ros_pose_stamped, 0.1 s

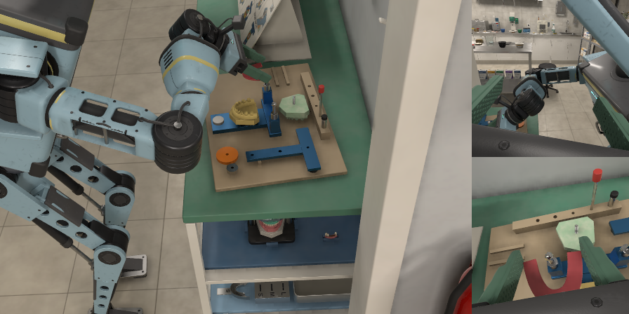R 555 -30 133, 77 9 -63, 12 -99 0, 68. L 372 193 448, -14 -99 -7, -97 15 -18, 110. Camera 514 -1193 990, -3 71 -70, 100 -3 -6
right_pose: {position: {x: 0.5550, y: -0.0304, z: 0.1327}, orientation: {x: -0.902, y: -0.054, z: -0.428, w: 0.025}}
right_gripper: {position: 0.0680}
left_pose: {position: {x: 0.3715, y: 0.1934, z: 0.4484}, orientation: {x: 0.426, y: -0.595, z: 0.492, w: 0.473}}
left_gripper: {position: 0.1100}

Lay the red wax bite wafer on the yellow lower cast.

right_pose: {position: {x: 0.5330, y: -0.0675, z: 0.1107}, orientation: {x: -0.904, y: -0.058, z: -0.423, w: 0.024}}
right_gripper: {position: 0.0651}
left_pose: {position: {x: 0.3715, y: 0.1932, z: 0.4484}, orientation: {x: 0.426, y: -0.595, z: 0.492, w: 0.473}}
